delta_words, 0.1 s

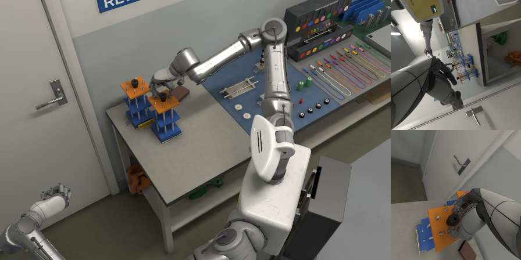R -129 1112 1089, 2 100 0, -97 1 24, 39, tips 14 23 134, 26 78 135, 7 78 135, -11 44 71. L -472 1101 623, -30 34 89, -95 0 -32, 8, tips 17 -33 122, 18 -69 124, 7 -46 80, -11 -43 71. Base. Camera 1362, 1 78 63, 100 -1 0

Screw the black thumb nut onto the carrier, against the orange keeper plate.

R away 1 tipnear 1 ccw 24 open 1t500500500r500500500 L right 0 tipaway 0 close 1t500500500i500500500m500500500r500500500 B500500500
